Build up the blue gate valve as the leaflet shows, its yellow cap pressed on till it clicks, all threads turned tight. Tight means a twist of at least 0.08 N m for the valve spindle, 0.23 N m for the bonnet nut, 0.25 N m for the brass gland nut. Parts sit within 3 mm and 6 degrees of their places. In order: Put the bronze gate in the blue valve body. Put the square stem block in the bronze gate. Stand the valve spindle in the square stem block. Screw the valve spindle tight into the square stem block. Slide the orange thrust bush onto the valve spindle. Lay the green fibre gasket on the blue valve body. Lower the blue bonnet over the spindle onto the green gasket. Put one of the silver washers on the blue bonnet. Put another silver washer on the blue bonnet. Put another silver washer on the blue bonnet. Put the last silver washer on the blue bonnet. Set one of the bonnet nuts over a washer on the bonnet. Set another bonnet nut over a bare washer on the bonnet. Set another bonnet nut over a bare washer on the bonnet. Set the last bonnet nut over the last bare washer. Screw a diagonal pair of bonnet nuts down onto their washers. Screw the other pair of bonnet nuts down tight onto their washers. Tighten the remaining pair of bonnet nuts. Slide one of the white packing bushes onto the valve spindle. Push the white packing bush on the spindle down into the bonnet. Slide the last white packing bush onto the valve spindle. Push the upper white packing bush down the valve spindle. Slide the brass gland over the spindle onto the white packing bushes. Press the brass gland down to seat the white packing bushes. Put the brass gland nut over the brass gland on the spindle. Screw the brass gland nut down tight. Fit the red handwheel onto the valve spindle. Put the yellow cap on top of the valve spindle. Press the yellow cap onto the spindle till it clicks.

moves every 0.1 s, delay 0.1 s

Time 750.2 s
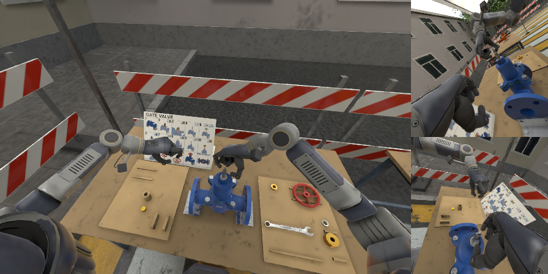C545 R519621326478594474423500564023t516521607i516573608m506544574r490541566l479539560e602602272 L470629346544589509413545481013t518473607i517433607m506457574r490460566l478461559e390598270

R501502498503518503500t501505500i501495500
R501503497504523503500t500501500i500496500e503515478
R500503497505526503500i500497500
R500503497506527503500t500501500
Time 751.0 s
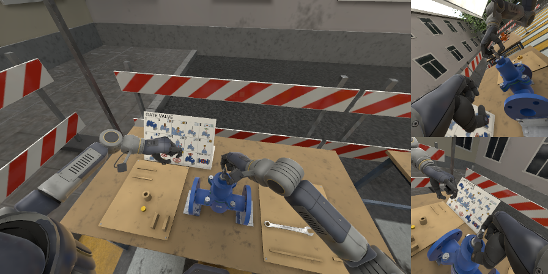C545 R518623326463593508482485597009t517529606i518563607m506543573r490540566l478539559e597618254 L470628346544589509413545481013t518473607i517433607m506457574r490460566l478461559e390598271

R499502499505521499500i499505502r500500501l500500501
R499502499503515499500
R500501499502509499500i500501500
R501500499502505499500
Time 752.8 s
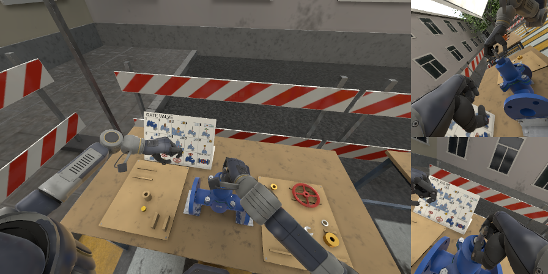C545 R517626327470591529517476596010t518529606i518565608m506543574r490540566l478539560e585627249 L470629346544589509413545481013t518473607i517433607m506457574r490460566l478461559e390598271

R501506501
R501507502
R501507502
Rt499498503
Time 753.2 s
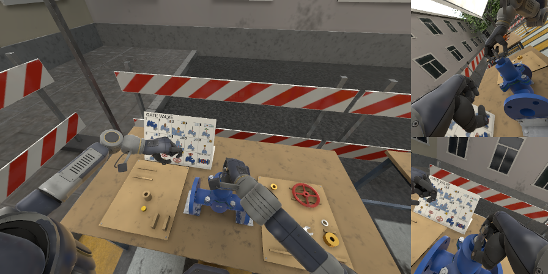C545 R517627327470591529517476596009t518530604i518565608m506543574r490540566l478539560e585627249 L470629347544589509413545481013t518473607i517433607m506457574r490460566l478461559e391598272

R501506502t498498503
Rt498497504
hold
hold
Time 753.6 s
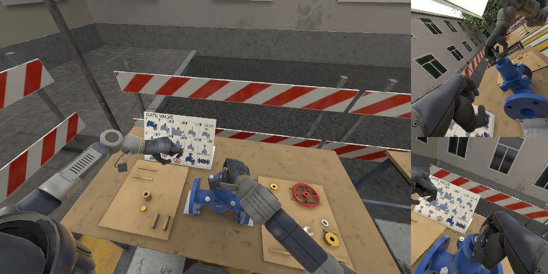C545 R518627327470591528517476596010t518530605i518565608m506543574r490540566l478539560e585627248 L470629347544589509413545481013t518473607i517433607m506457574r490460566l478461559e391598272

R500502501t496488505i499508500
R500498500t496486505
R500495499500497500500t495485504
R500493497500493500500t497488501
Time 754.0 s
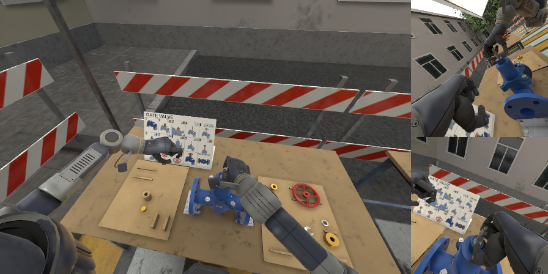C545 R517626327470591528516476596021t516522608i517572608m506543574r490540566l478539560e585627249 L470629346544589509413545481013t518473607i517433607m506457574r490460566l478461559e391598271

R501494497499490500500t498493499
R502495498497486500500t501501498
R503496500495480500500t502506498
R503496502494475499500t502507499
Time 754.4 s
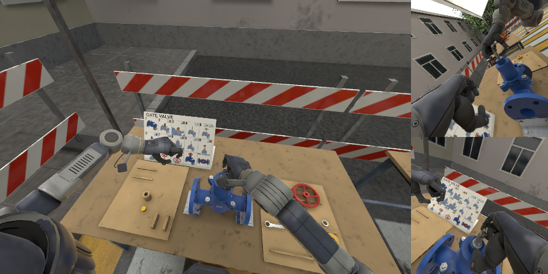C545 R518624326466592518498480598028t515515608i517573608m506543574r490540566l478539560e590624251 L470629346544589509413545481013t518473607i517433607m506457574r490460566l478461559e390598271

R503496502493472499500e531468522
R502495501492471498500
R501495500493471498500
R500495500493473497500
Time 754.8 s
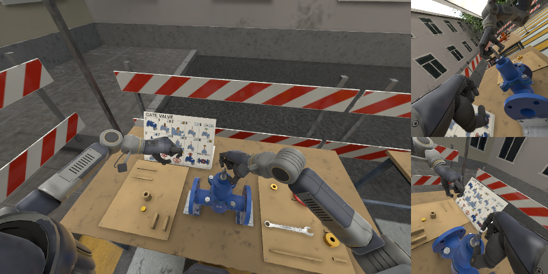C545 R518622326467594493457491590023t516521607i517573608m506543574r490540566l478539560e602611260 L470629346544589509413545481013t518473607i517433607m506457574r490460566l478461559e390598271

R500495500495478497500
R499496499497483498500
R500498498498489499500
R500499498499495499500
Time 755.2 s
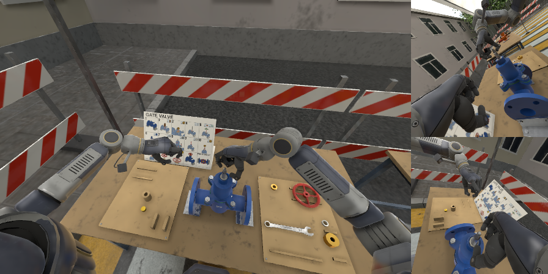C545 R519621326474594478433499574023t516521607i517573608m506543574r490540566l478539560e604602269 L470629346544589509413545481013t518473607i517433607m506457574r490460566l478461559e390598270

R500500498499498500500
hold
R501500499
hold
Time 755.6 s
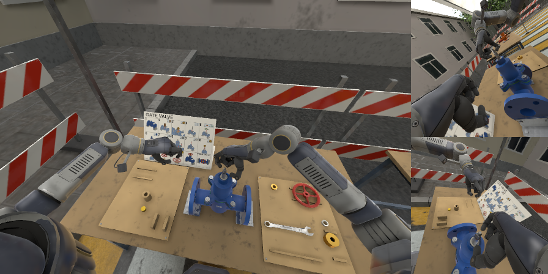C545 R519621326476594475429500570023t516521607i517573608m506543574r490540566l478539560e603601271 L470629346544589509413545481013t518473607i517433607m506457574r490460566l478461559e390598270

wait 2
R500500499501495500500t501502499i501496500
R500501498501488500500
R499501498500482500500i500496500
R499502498500478500500t500502500i499500500
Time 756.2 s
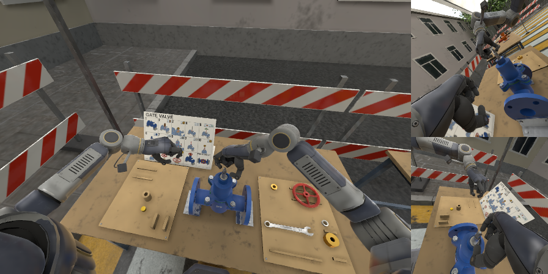C545 R519621326478594474423500564019t517522606i517570608m506543574r490540566l478539560e603600272 L470629346544589509413545481013t518473607i517433607m506457574r490460566l478461559e390598271

R499502497500475500500t500505499i500495498m500500499r500500499l501500499e491489519
R499502497500476500500t500502500i500499500m499500500r500499500l501500500
R499502498500480500500t500504499i501495498m500500499r500500499l500500499
R500501498500485500500t500499501i499502501m500500501r500500501l500500501
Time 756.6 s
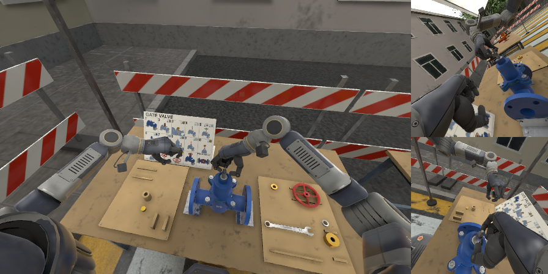C545 R519622325489594468405500533014t517526606i517567607m506543574r490540566l479539559e599596280 L470628346544589509413545481013t518473607i517433607m506457574r490460566l478461559e390598270

R501500497500491500500
R501500498500496500500
R503500499i500501500
R504500498
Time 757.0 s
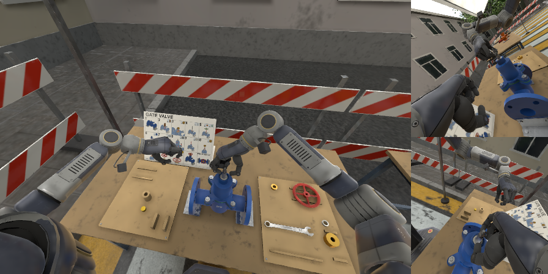C545 R519622324494594466401500517015t517525606i517568608m506543575r490540566l479539560e596595283 L470628346544589509413545481013t518473607i517433607m506457574r490460566l478461559e390597270

R504499498
R503499498l500500499
hold
R502500499
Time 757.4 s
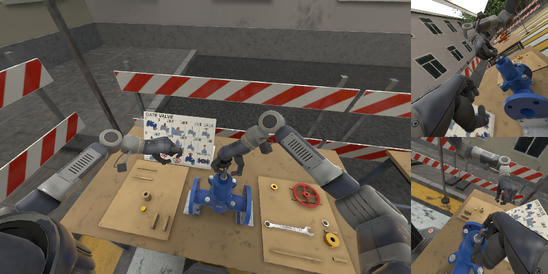C545 R520622324494594466402500517016t517525607i517569608m506543575r490540567l479539560e596595282 L470628346544589509413545481013t518473607i517433607m506457574r490460566l478461559e390598270

R503500499
hold
R502500498
R503500498i500498500
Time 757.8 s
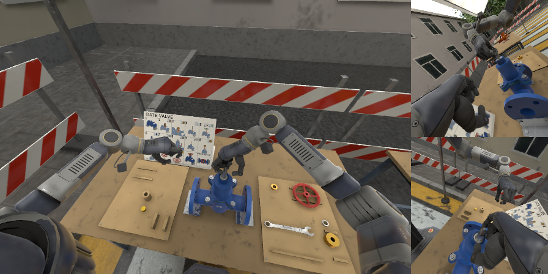C545 R521622324494594466402500517016t517525607i517570608m506543575r490540566l479539559e597595282 L470628346544589509413545481013t518473607i517433607m506457574r490460566l478461559e390598270

hold
R503499498
Ri500497500
hold
Ri500496499
Ri501495499
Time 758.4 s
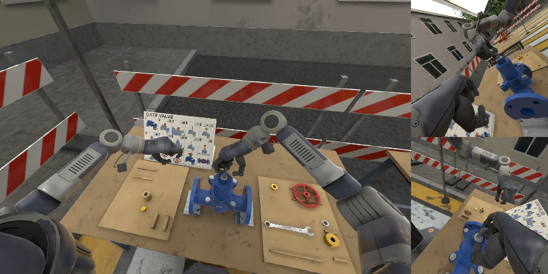C545 R521622324494594466402500517017t517525607i517571609m506543575r490540566l479539559e597595282 L470628346544589509413545481013t518473607i517433607m506457574r490460566l478461559e390598270

hold
Ri501494498
hold
Ri501494498
Ri501494498
R502500499t499496500i500499498
R500500499t500496500
R498500499i500500498
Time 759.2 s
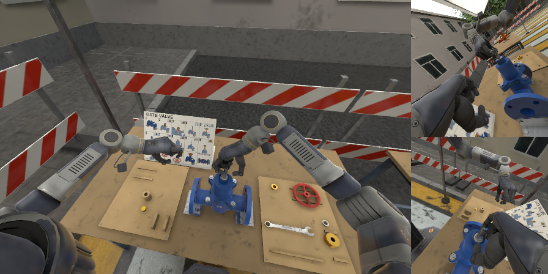C545 R521622324494594466402500517019t516523607i517570607m506543575r490540566l479539559e597595282 L470628346544589509413545481013t518473607i517433607m506457574r490460566l478461559e391597270

R495500500i500500499
R495498501i500501500
R498490503500504500500i500503501
R500482504500508500500e505491501
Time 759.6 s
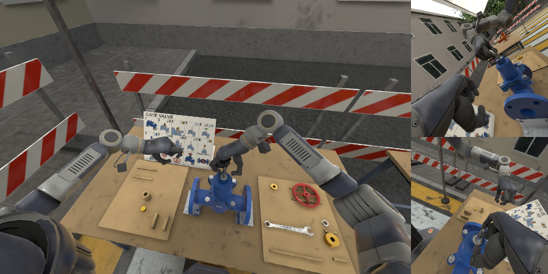C545 R519622325494594466402500518021t517521607i517570606m506543575r490540567l479539559e596595283 L470628346544589509413545481013t518473607i517433607m506457574r490460566l478461559e390598270

R502478505501510500500e507489501
R502479505501510500500e506491501
R501485503500507500500
R501492502500504501500
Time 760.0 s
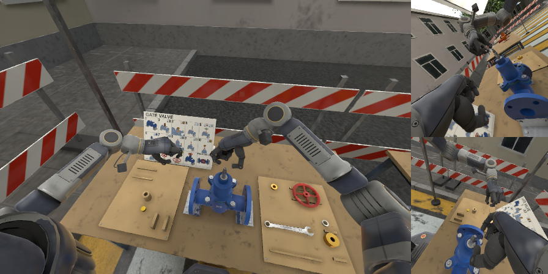C545 R519613328490594468405500532022t517521607i517573607m506543575r490540566l479539559e598591284 L470628346544589509413545481013t518473607i517433607m506457574r490460566l478461559e390598270

hold
R500500499500500500500
R500500498
hold
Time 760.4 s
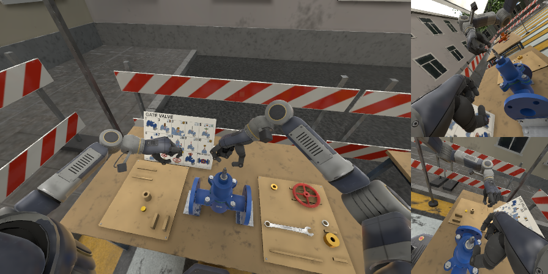C545 R519612328488594468406500534022t517521607i517573607m506543575r490540566l479539559e599590284 L470628346544589509413545481013t518473607i517433607m506457574r490460566l478461559e390598270

hold
R505490498500502500500
R511483497500506500500
R524495494501514500500
R538512491501521500500e527516461
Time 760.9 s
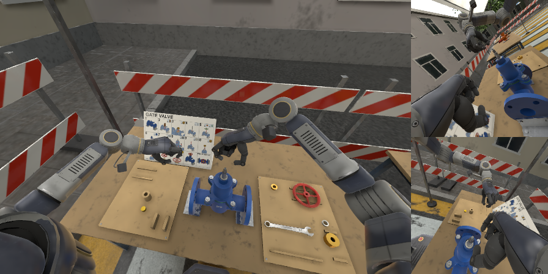C545 R521608328487594468408500538022t517521607i517573607m506543575r490540566l479539559e600589283 L470628346544589509413545481013t518473607i517433607m506457574r490460566l478461559e390598270

R545521490501525500500e527522450
R547525490501526499500e520525445
R546526490501526499500e513525444
R545526490501526499500e506524444
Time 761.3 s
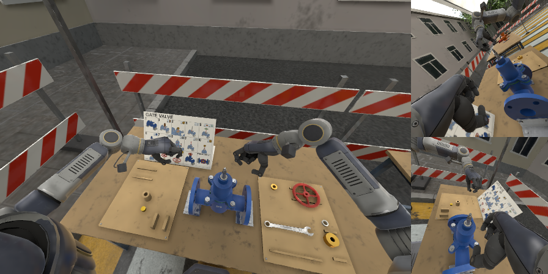C545 R539617325478595477427500569022t517521607i517573607m506543575r490540566l479539559e611599262 L470628346544589509413545481013t518473607i517433607m506457574r490460566l478461559e390598270

R545527490500526499500e499523445
R545527490500527498500e492522448
R545526490500527498500e486521451
R545526489500526499500e482520455
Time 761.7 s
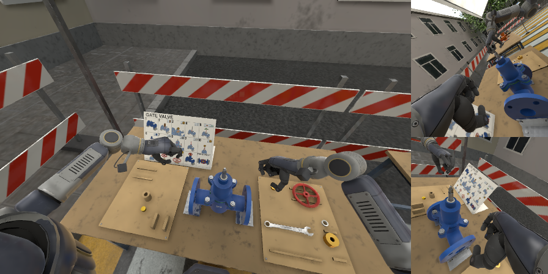C545 R559629321471595488461500592022t517521607i517573607m506543575r490540566l479539559e611610236 L470629346544589509413545481013t518473607i517433607m506457574r490460566l478461559e390598271

R545527490500526498500e478518460
R545527490500526498500e474517466
R545526490500526498500e472515471
R544526490500527498500e471514477
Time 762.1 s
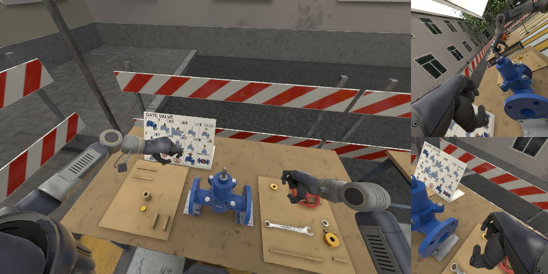C545 R579641317470596501501500600022t517521607i517573607m506543575r490540566l479539559e600619218 L470628346544589509413545481013t518473607i517433607m506457574r490460566l478461559e390598271

R544526490499527498500
R543526491499525499500e481507487
R536521492500521499500e513485482
R528517493500517499500e530474482
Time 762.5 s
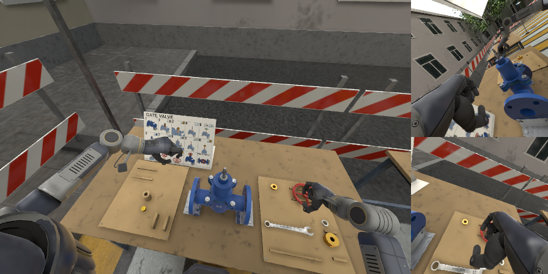C545 R599653314474596511541500591022t517521607i517573607m506543575r490540567l479539559e589624209 L470629346544589509413545481013t518473607i517433607m506457574r490460566l478461559e390598271

R526515493500515499500e524479489
R529517493500518499500e513488495
R537522492499523499500e505496500
R542526491499526499500e496505505
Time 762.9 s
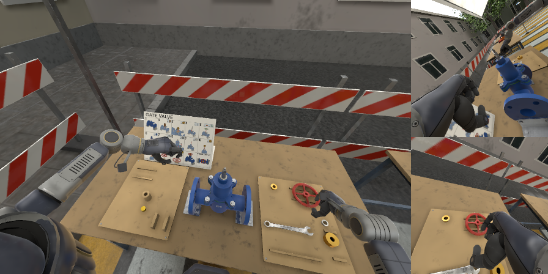C545 R612660312480596517564500577022t517521607i517573607m506543575r490540566l479539559e599615203 L470628346544589509413545481013t518473607i517433607m506457574r490460566l478461559e390598271

R543527492499527499500e487515511
R539530492499524499500
R531536493499520499500
R522536495500514499500
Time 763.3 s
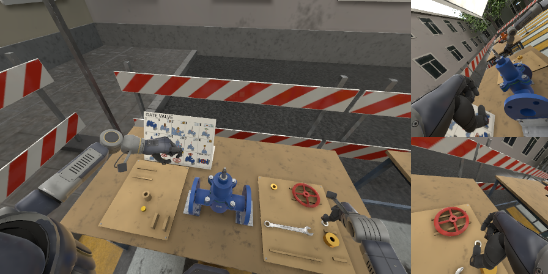C545 R631673308488597522588500548022t517521607i517573607m506543575r490540567l479539559e595619207 L470628346544589509413545481013t518473607i517433607m506457574r490460566l478461559e390598271

R511532497500508500500
R504523498e496505507
R500512499e499501503
R500504499
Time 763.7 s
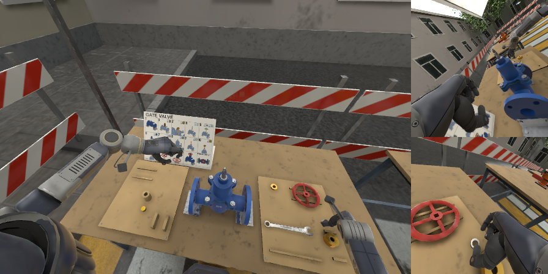C545 R637687307491597523594500535022t517521607i517573607m506543575r490540567l479539559e590624212 L470628346544589509413545481013t518473607i517433607m506457574r490460566l478461559e390598271

hold
R500500499
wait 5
R499499500
hold
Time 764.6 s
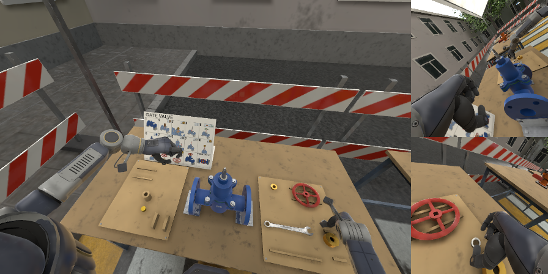C545 R637688307492597523594500535022t517521607i517573607m506543575r490540567l479539559e590624213 L470629346544589509413545481013t518473607i517433607m506457574r490460566l478461559e390598271

hold
hold
R498509498
R498518498
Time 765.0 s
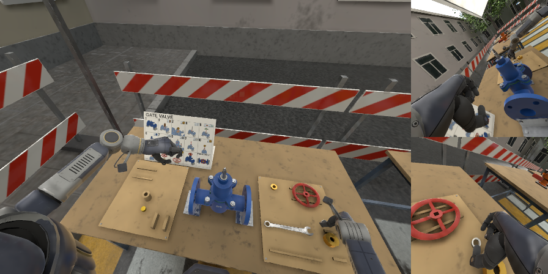C545 R637689307492597523594500535022t517521607i517573607m506543575r490540566l479539559e590624213 L470629346544589509413545481013t518473607i517433607m506457574r490460566l478461559e390598271

R498518498
R499512499
R500506499
R500503499
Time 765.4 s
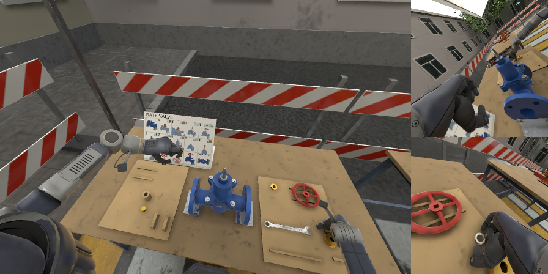C545 R636695307491597523594500535022t517521607i517573607m506543575r490540566l479539559e588626214 L470629346544589509413545481013t518473607i517433607m506457574r490460566l478461559e390598271

hold
hold
R500500499
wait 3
Rt500505500i500496501
hold
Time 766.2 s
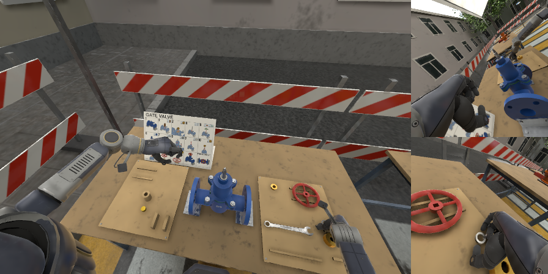C545 R637696307492597523594500535022t517521607i517573607m506543575r490540567l479539559e588626215 L470629346544589509413545481013t518473607i517433607m506457574r490460566l478461559e390598271

Ri500495501
Ri500495500
Rt500501500i500495500
Rt501502500i501494500
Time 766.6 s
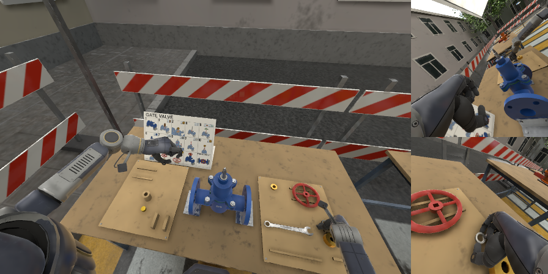C545 R637696307491597523594500535014t517526607i517566608m506543575r490540566l479539559e588626215 L470629346544589509413545481013t518473607i517433607m506457574r490460566l478461559e390598271

Rt501503500i501494500
Rt500501499i500498499m500500499r500500499
Rt499502498i500498497m500500497r500500497l500500498
Rl501500497
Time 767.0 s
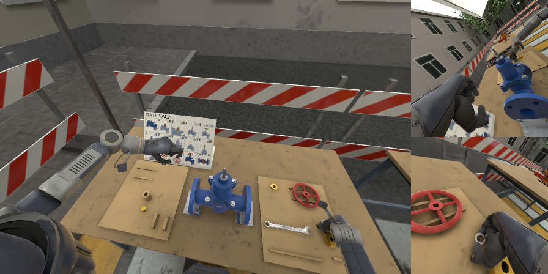C545 R637696307492597523594500535012t517526607i518564609m506543574r490540566l479539559e588626215 L470629346544589509413545481013t518473607i517433607m506457574r490460566l478461559e390598271

Rt500505499i501495498m500500497r500500497
Rm500500497r500500497l501501498
R500499499m500500497r500500497l500500498
R500497499
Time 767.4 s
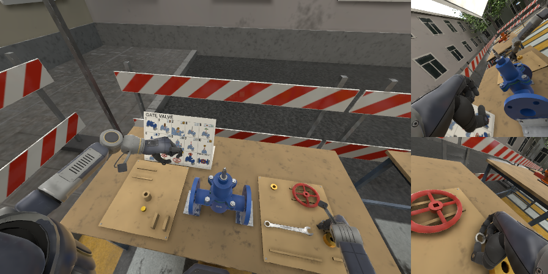C545 R637696307492597523594500535011t517528607i518564608m506544570r490540562l479540556e588626215 L470629346544589509413545481013t518473607i517433607m506457574r490460566l478461559e390598271

R500494499i501494498m500500497r500500497l500500498
R500492500
R500488500e504497497
R500484499m500501498r500501499l500501499e505497495
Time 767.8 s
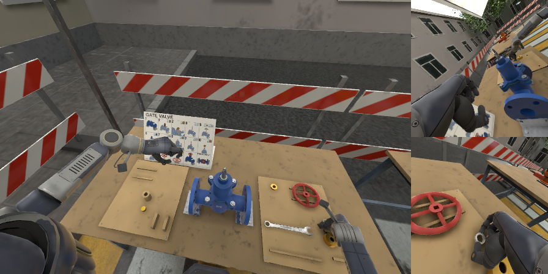C545 R637694307492597523594500535011t517528607i518564609m506544567r490540559l479540554e588626214 L470629346544589509413545481013t518473607i517433607m506457574r490460566l478461559e390598271

R500483499e504497496
R499485499e503497497
R499489499r499501499
hold
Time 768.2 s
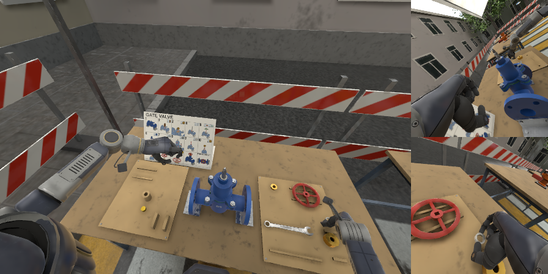C545 R636687307492597523594500535012t517528607i518564609m506545565r490541558l478541553e589624212 L470628346544589509413545481013t518473607i517433607m506457574r490460566l478461559e390598271

hold
hold
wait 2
R492492501500497500500
R483483502500493500500
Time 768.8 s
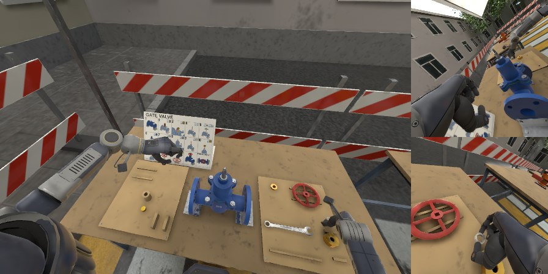C545 R636687307491597523594500535012t517528607i518564609m506545565r490542558l478541553e590624212 L470629346544589509413545481013t518473607i517433607m506457574r490460566l478461559e390598271

R475474503500489500500e507492488
R468469505500486500500e523481485
R464466505500485500500i501494497r500501500e538468487
R463465505500484500500e545460492
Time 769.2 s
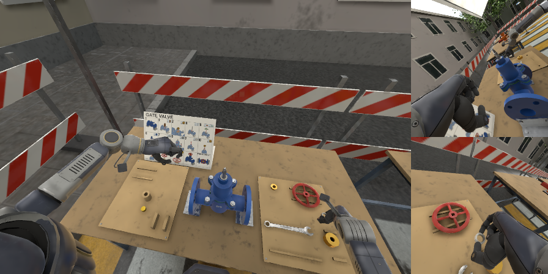C545 R626676309489597521587499549012t517528607i518564609m506545565r490542558l478541553e594620207 L470629346544589509413545481013t518473607i517433607m506457574r490460566l478461559e390598271

R462464505500483501500e544457500
R461464506500484501500m500500499r500500499e534464505
R461463506500484501500e523474508
R461463506500483501500e518479510
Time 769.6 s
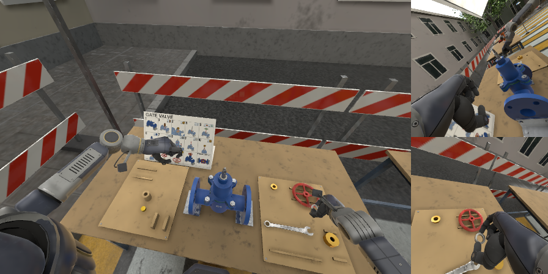C545 R611662311484597518575500567012t517528607i518564609m506545565r490542558l478541553e611603206 L470628346544589509413545481013t518473607i517433607m506457574r490460566l478461559e390598271

R461464506500483500500e517481514
R460466506500483500500e517482518
R459467506500483500500e516483522
R459468506500482501500e514483526
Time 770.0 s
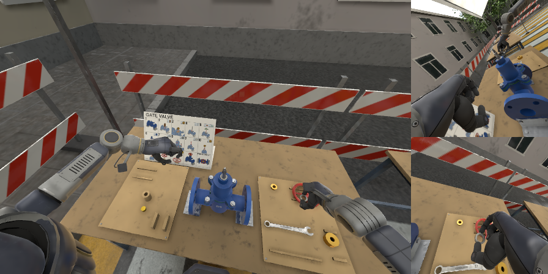C545 R591645314480597513553500585012t517528607i518564609m506545564r490542557l478541553e619594211 L470629346544589509413545481013t518473607i517433607m506457574r490460566l478461559e390598271

R458469506500482501500e510490528
R457471507500482500500
R456472507500481500500
R454473507501481501500
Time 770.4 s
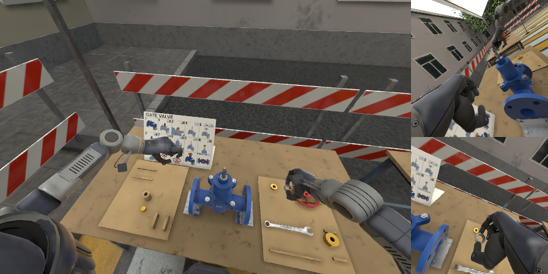C545 R572631317477597506527500596012t517528607i518564609m506545564r490542557l478541553e624589224 L470628346544589509413545481013t518473607i517433607m506457574r490460566l478461559e390598271

R454475507501481501500e502486544
R453477507500480500500e501483547
R453478507500480500500e495484549
R452478507500480501500e490486549
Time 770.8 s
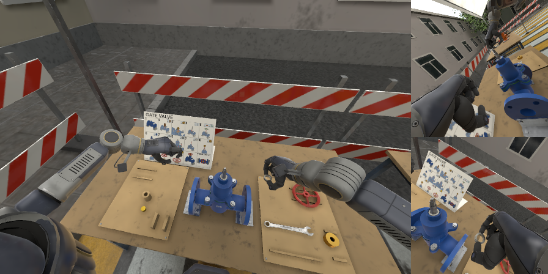C545 R551620320476597499497500600012t517528607i518564609m506545564r490542557l478541553e625582244 L470628346544589509413545481013t518473607i517433607m506457574r490460566l478461559e390598271

R452479507500480501500e486486548
R453479506500480500500e482486547
R457481506501482500500e481487541
R462486505501485501500
